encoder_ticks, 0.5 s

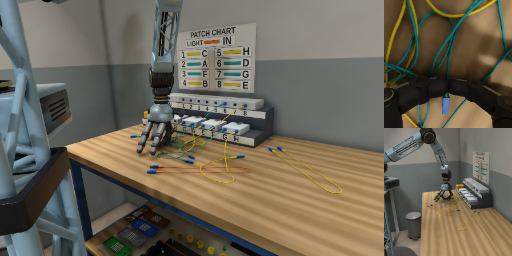R joints 58 58 33 105 -50 36 -137, 584 -335 6, -4 4 -100, -80 59 6, 0, tips 0 -12 158, 30 122 159, 0 8 160, -30 121 161. Torso joints 595. Base. Camera -366 -271 347, 94 -19 -28, -21 -98 -4
2709,2708,2422,3247,1474,2459,492,0,0,-12,158,30,122,159,0,8,160,-30,121,161,595,0,0,2048

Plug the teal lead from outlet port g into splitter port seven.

2720,2685,2439,3256,1490,2476,481,0,0,6,146,30,106,170,0,-20,140,-30,106,171,595,0,0,2048
